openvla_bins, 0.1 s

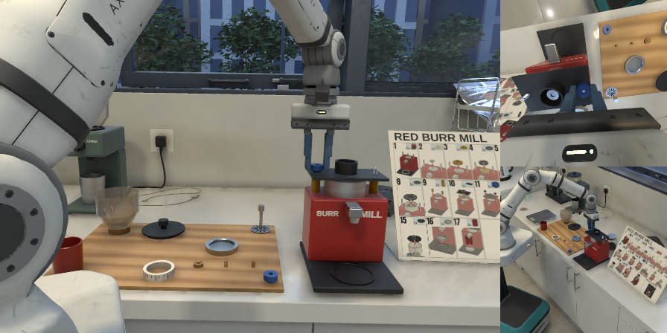R 137 -5 743, -2 98 21, -100 -3 7, 26. Base. Camera 1158, 2 -98 -21

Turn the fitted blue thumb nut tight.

128 128 128 129 136 128 95 128 128 128
